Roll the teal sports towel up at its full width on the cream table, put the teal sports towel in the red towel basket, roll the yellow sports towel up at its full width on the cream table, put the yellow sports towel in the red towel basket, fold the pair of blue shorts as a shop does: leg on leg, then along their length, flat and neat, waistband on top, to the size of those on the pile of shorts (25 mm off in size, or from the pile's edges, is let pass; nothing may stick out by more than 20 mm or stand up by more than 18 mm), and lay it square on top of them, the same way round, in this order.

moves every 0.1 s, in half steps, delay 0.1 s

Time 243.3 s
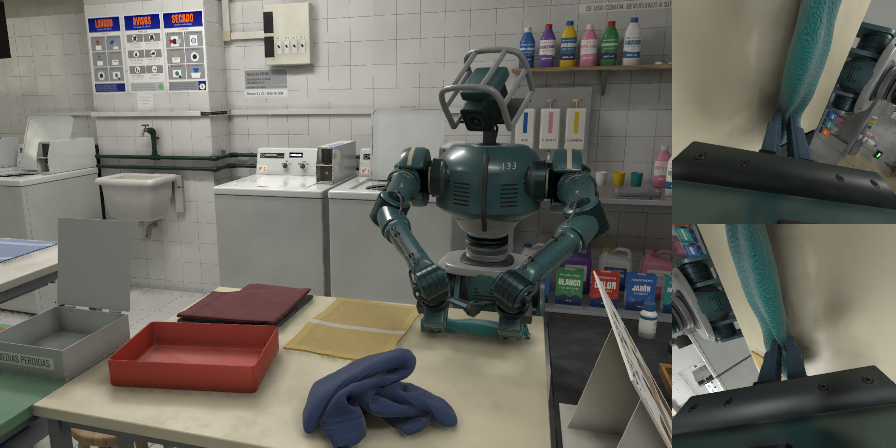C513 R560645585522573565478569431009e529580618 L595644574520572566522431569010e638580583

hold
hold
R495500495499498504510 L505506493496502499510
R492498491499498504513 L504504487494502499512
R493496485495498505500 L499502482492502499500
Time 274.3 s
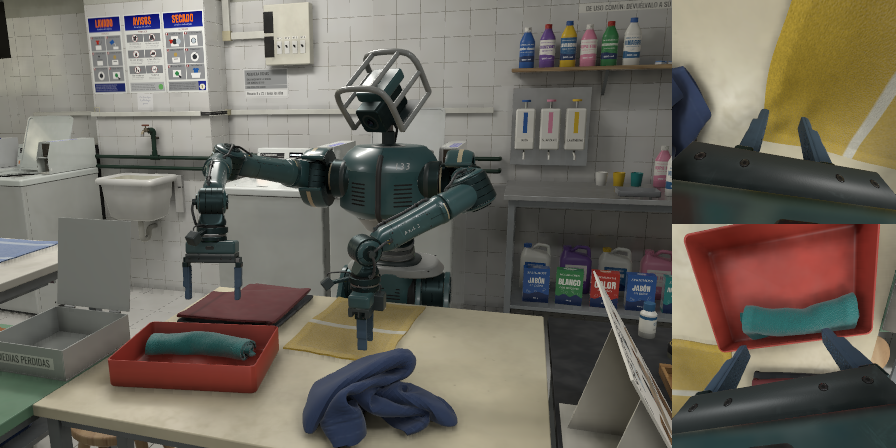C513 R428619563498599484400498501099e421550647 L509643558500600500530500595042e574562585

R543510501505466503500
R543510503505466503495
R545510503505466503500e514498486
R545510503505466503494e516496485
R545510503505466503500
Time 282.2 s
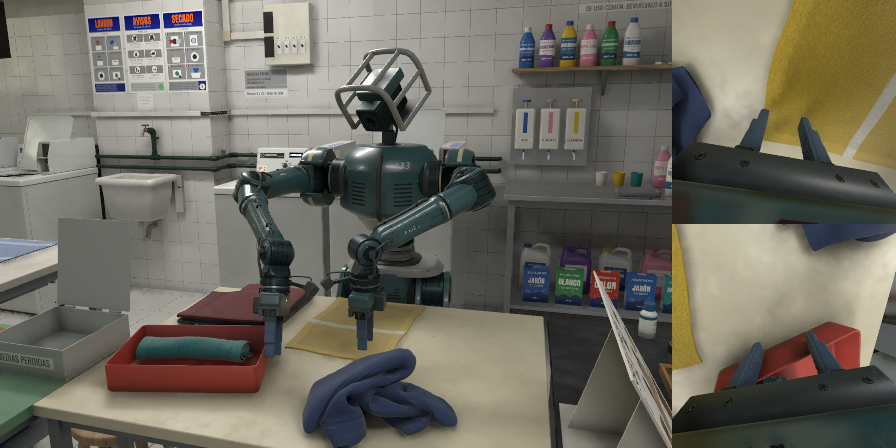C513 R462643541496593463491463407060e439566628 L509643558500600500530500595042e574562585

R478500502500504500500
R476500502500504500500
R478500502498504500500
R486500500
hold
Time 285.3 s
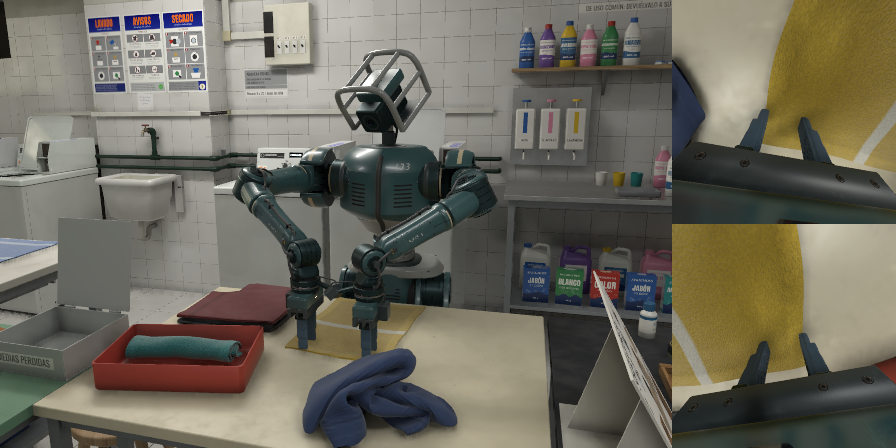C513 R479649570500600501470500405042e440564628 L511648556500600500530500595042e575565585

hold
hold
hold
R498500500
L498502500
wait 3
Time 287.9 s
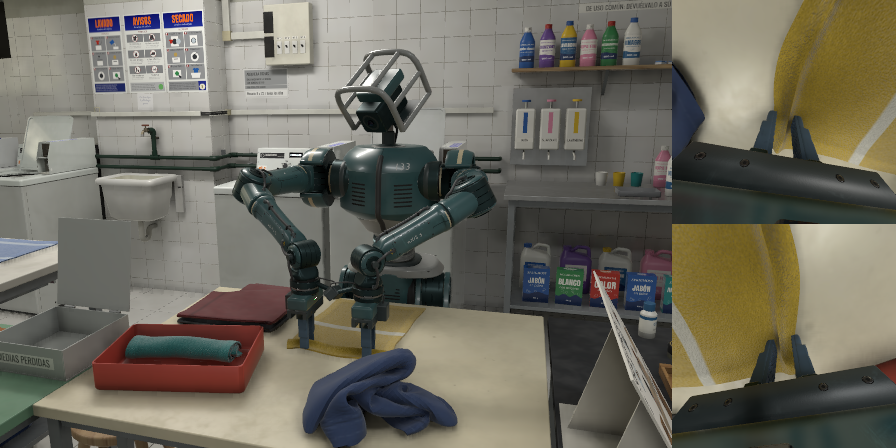C513 R479650570500600500470500405019e440564628 L511649556500600499530501595019e574566585

R500506500500500500492 L500506500502500500492
hold
R498506500500500500497 L502506498500500500497
hold
R498506498500500500495
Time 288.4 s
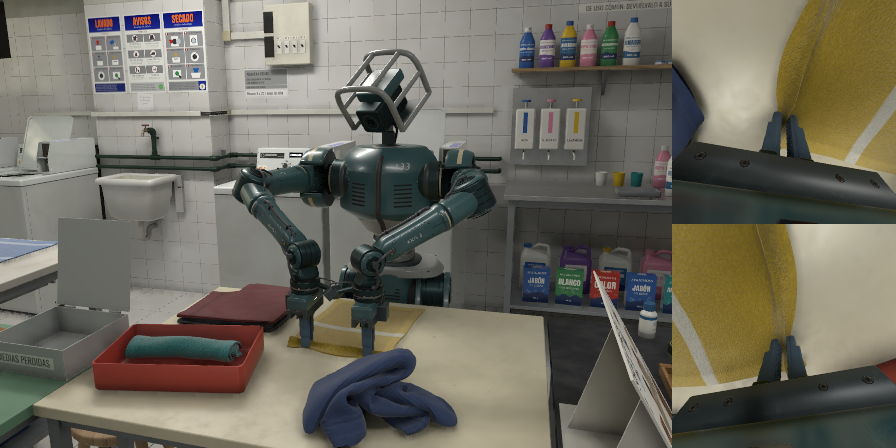C513 R479650571500600500470500405009e440564628 L510649556500600500531500595009e574566585

R498506498500500500495
hold
hold
hold
hold
hold
hold
hold
hold
hold
hold
hold
hold
L502508500
hold
L502506498
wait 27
L500508500
hold
hold
hold
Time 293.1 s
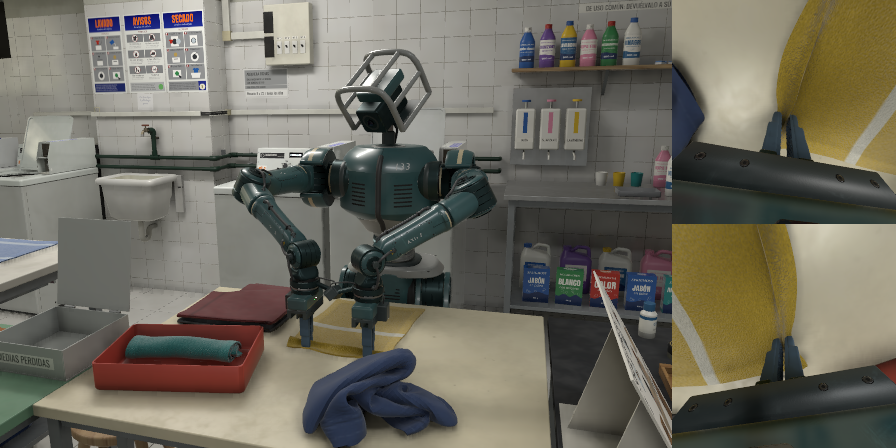C513 R479650571500600500470500405005e440564628 L511649556500600499531501595009e574566585

L502506500
hold
hold
L500506498502500500495
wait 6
R497488496498500500500 L502488502496500501500
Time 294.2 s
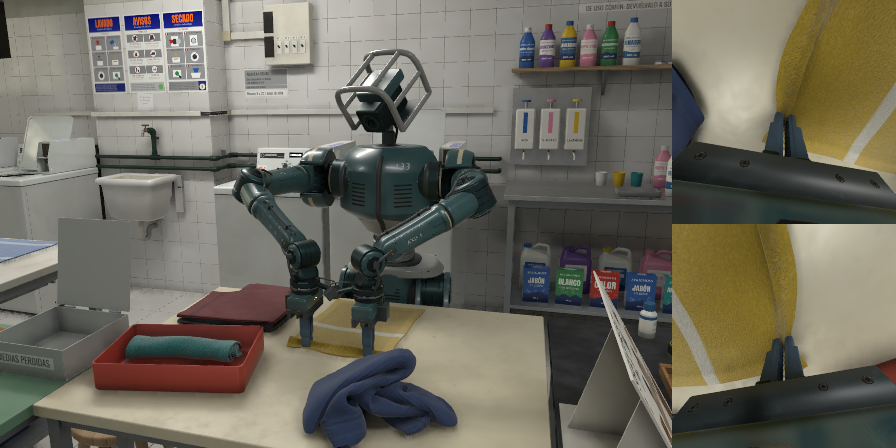C513 R479650571500600500470500405005e440564628 L510649556500600500531500595005e574566585

R497468494494500503500 L505470503492500501500
R497454494490500504500 L505456505490500502500
R499452496490500504500 L503452506490500502500
R499452494492500503500 L503454506490500504500
R497450492492500503500e495464509 L503454506490500504500e519458505
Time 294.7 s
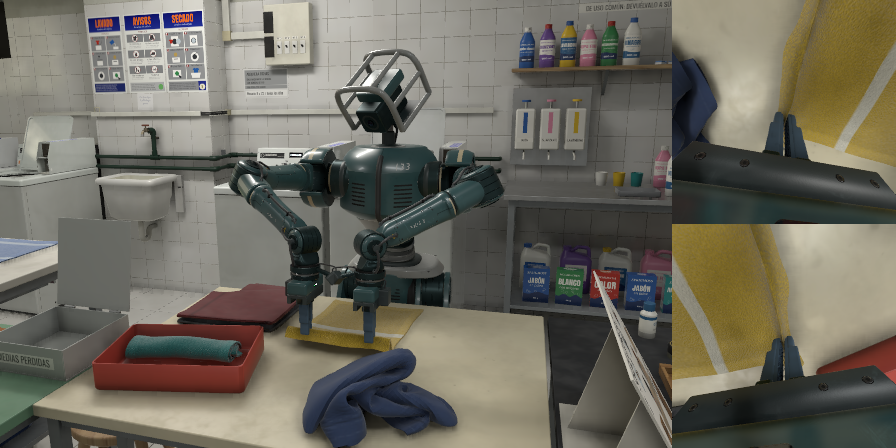C513 R478641569498600493470493405005e437559630 L511640557498600493531507595005e578560585

R497444492488500504500e494460511 L502446500488500504500
R497438492485500505500e490456516 L499436494485500505500
R496434490483500505500e491456518 L498434490483500505500
R498434490483500507500 L498434490483500505500
R496434490483500507500 L496434490483500505500
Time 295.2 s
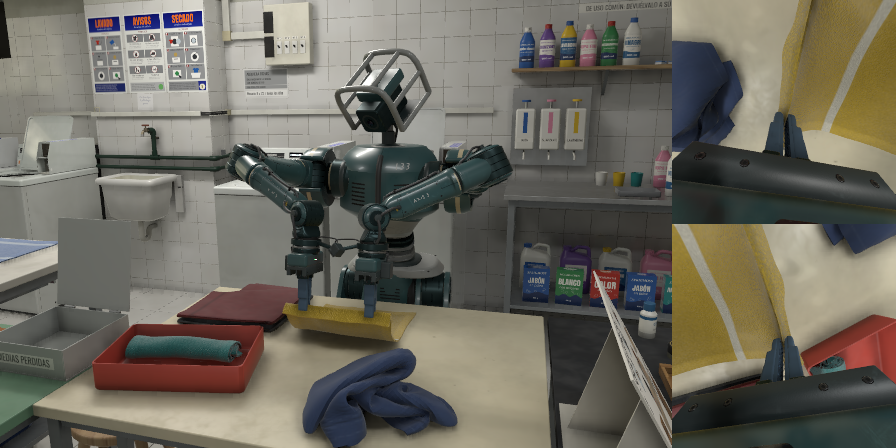C513 R478625567494598481470481407005e436549634 L512625556494598480530521593005e583548587

R497434492483500505500 L496432490483500505500
R497432492483500505500 L496432490483500505500
R498432490483500507500e499460520 L496434490483500505500
R498432490481500507500e501458520 L496434490481500505500e513460518
R496434490483500507500e501464520 L496434488483500505500e511462518
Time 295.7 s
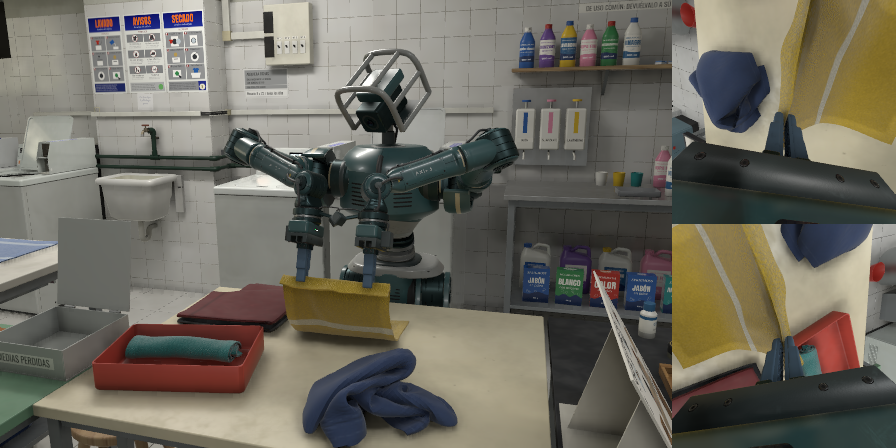C513 R477608565489593466472464411004e434539639 L511607554489593465529536589005e587539590

R493438485485500505500e501472516 L495438483485498505500e509470515
R492444477488500504500 L494444477488500504500e504480510
R491448473490500504500 L493446473490500504500e499482508
R491448473490500504500 L491446473490500504500
R491446473488500502500 L491446473488500504500
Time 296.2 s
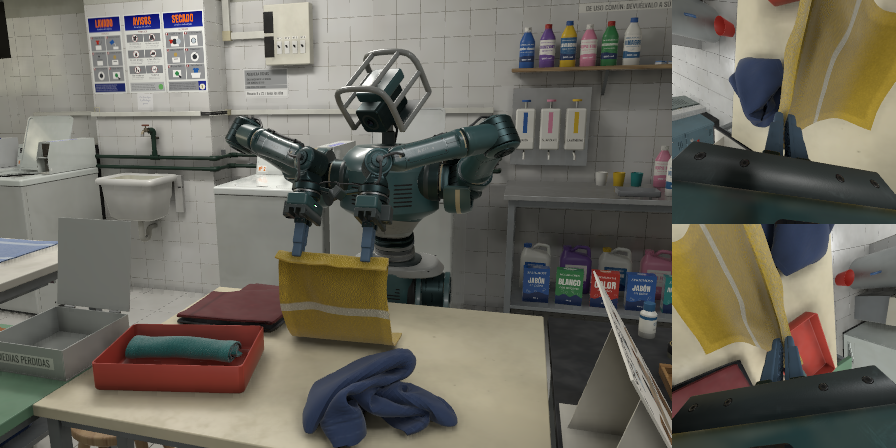C513 R475591559485588455474453416004e435531642 L509590548486588454527548584004e589531593

R489444473488500504500 L491446473488500504500
R489446473488500504500 L491446473488500504500
R492446475490500504500 L491446473488500502500
R492446475490500504500 L491448473490500502500
R489446473488500504500e515482504 L491446473490500504500e489484510
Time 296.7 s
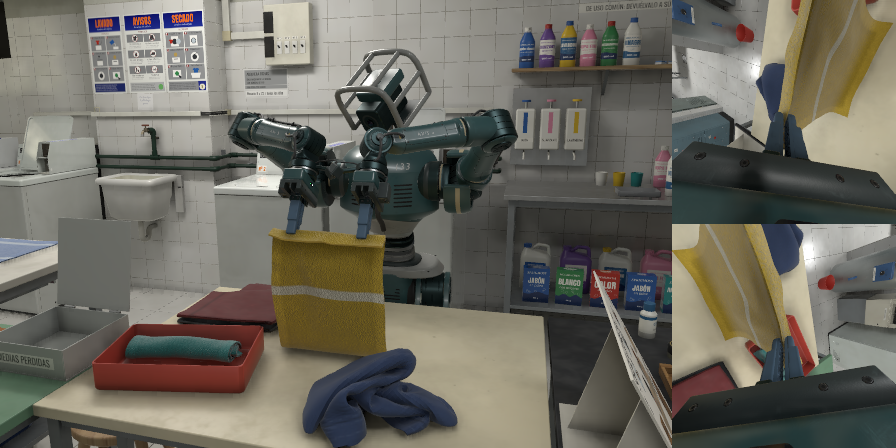C513 R473578553483584448475445420004e437529643 L507578542483583447526556579004e588529595

R489446473488500504500 L493446473488500504500e489484510
R492448475490500504500 L494448475488500504500e489486508
R493468485 L495468483
R497490494 L499488492
R500500498498500500500
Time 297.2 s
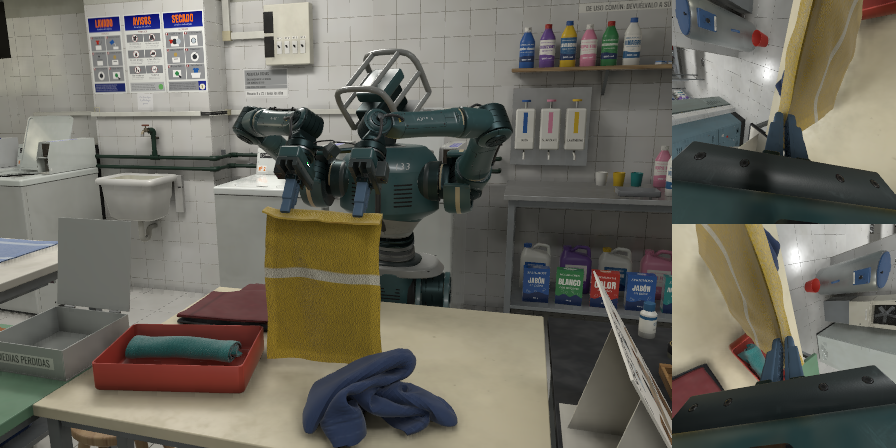C513 R471567547481579442476439424004e440526643 L505566537481579441524562575004e585526597

R500500500
hold
hold
hold
hold
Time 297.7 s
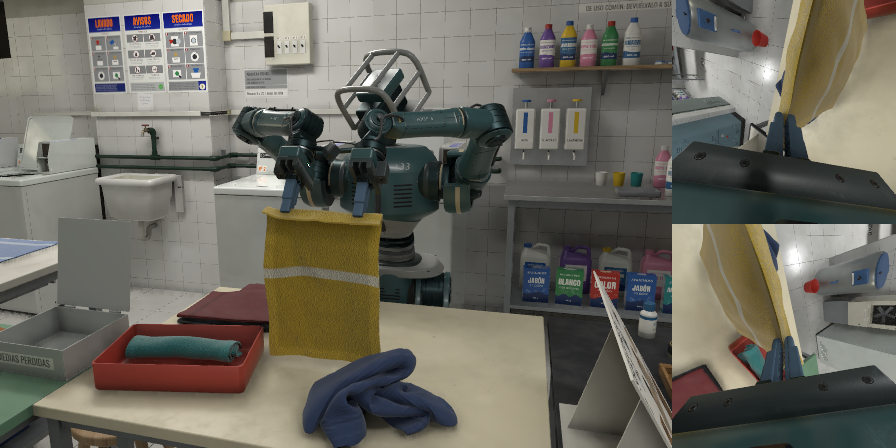C513 R471567547482579442476439425004e440526643 L505566536481579441524562575004e585526597

hold
hold
hold
hold
hold
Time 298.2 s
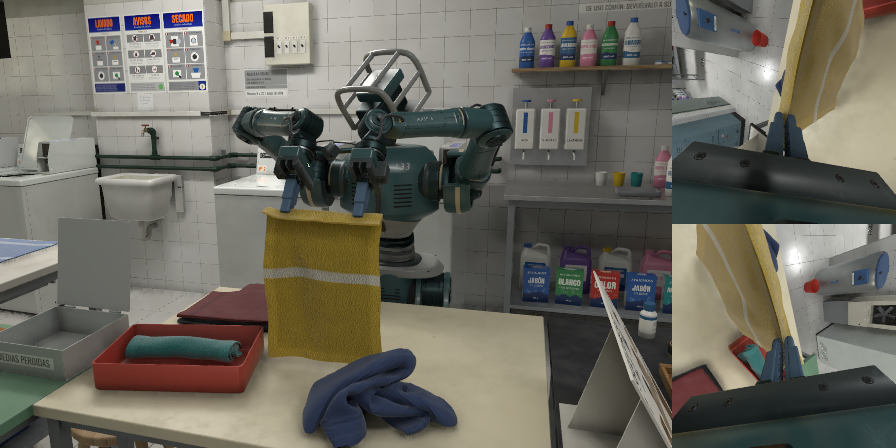C513 R471567547482579442476439425004e440526643 L505567536481579441524562575004e585526597

hold
hold
hold
hold
hold
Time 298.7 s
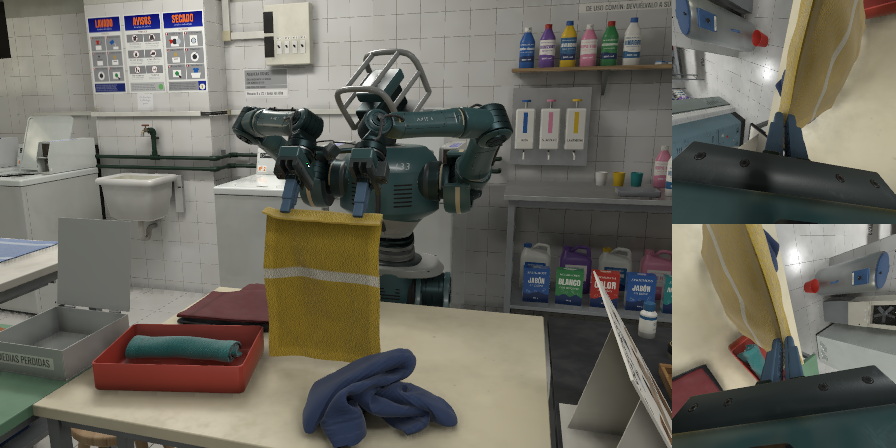C513 R471567547482579442476439425004e440526643 L505567536481579441524562575004e585526597

hold
hold
hold
hold
hold
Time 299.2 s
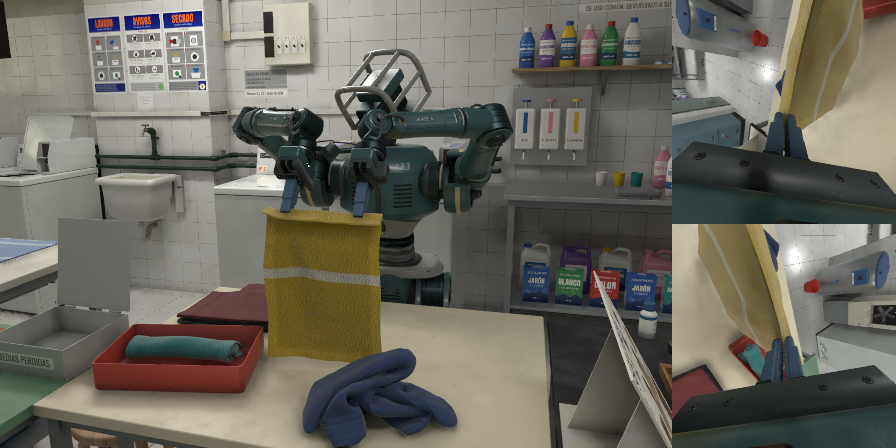C513 R471567547482579442476439425004e440526643 L505567536481579441524562575004e585526597

hold
hold
hold
hold
hold
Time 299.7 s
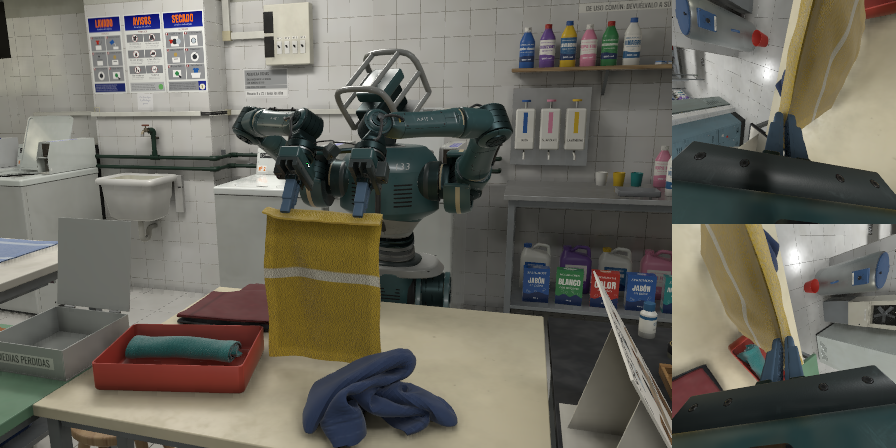C513 R471567547482579442476439425004e440526643 L505567536481579441524562575004e585526597

hold
hold
hold
hold
hold
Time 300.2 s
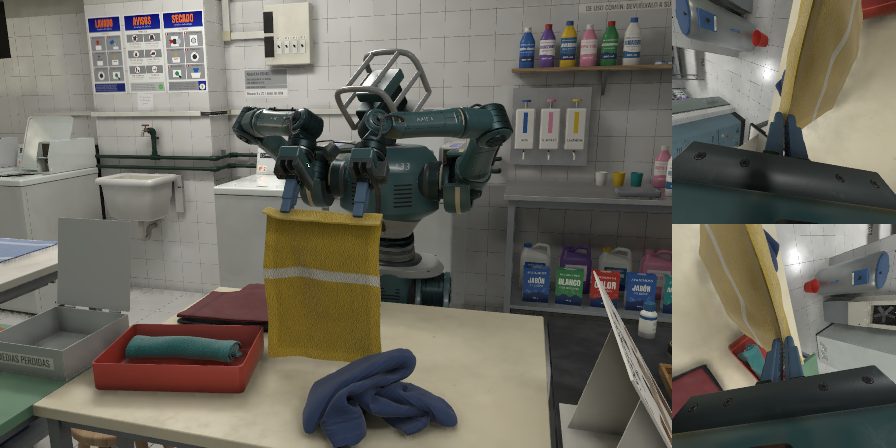C513 R471567547482579442476439425004e440526643 L505567536481579441524562575004e585526597

hold
hold
hold
hold
R502516510504502499500 L504516510502498498500
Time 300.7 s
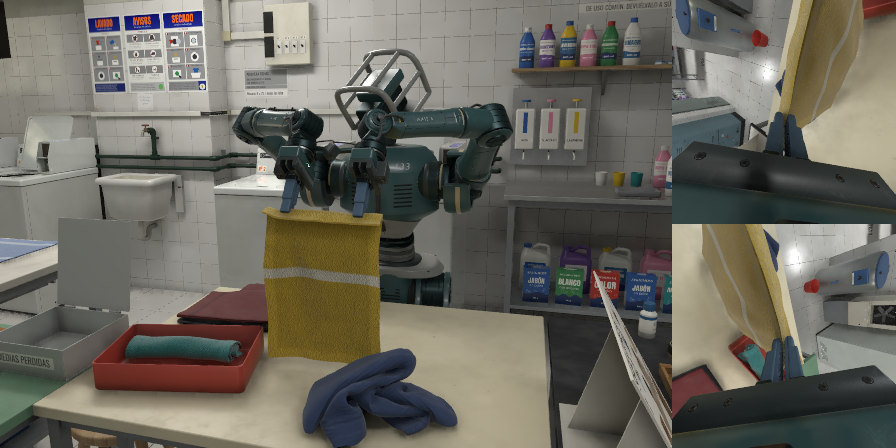C513 R471567547482579442476439425004e440526643 L505567536481579441524562575004e585526597

R506532521506502497500 L508532521506498497500
R509540527508500497500 L508542525510500496500
R509540527508500497500 L509540527510500496500
R509540531510500498500 L509540531510500496500
R512540535510500498500 L510540537510500498500
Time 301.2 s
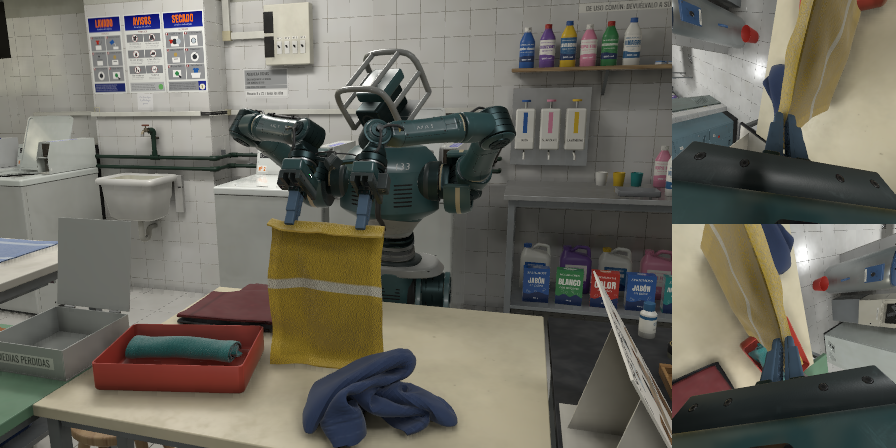C513 R473575553483583446474444421004e437527644 L507575542484583446525556579004e587527596

R512538538510500496500 L512540538510500498500e512500500
R512540538512502496500 L512540538510500496500
R512540538512500496500e492502503 L510538539512500496500
R512540537510500496500e494502503 L512540538512500496500
R514538536510500496500e492504503 L512538538510500496500
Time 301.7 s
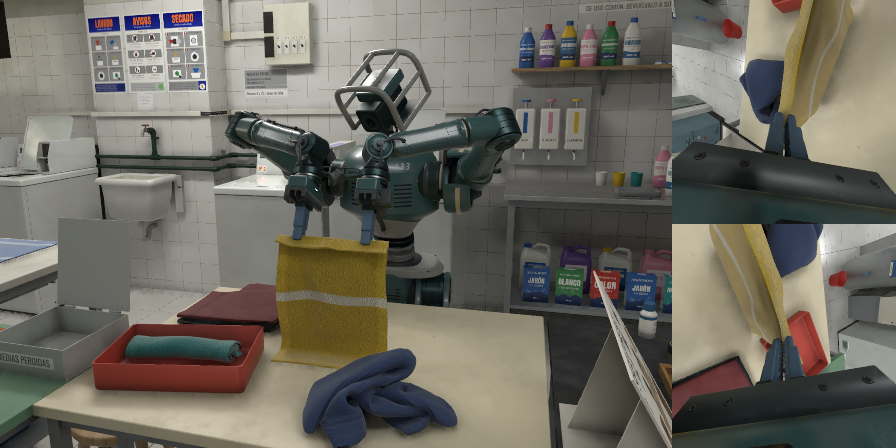C513 R476586563485588454473452417004e435529645 L510585552486587454526548583004e590528595

R512538538510500496500e492508501 L512538538510500496500
R512538538512500496500e492508501 L510538537512500496500
R512540537512500496500e494508499 L510540539512500496500
R514540536512500498500 L512538538510500498500
R514538538510500496500 L512538538510500498500
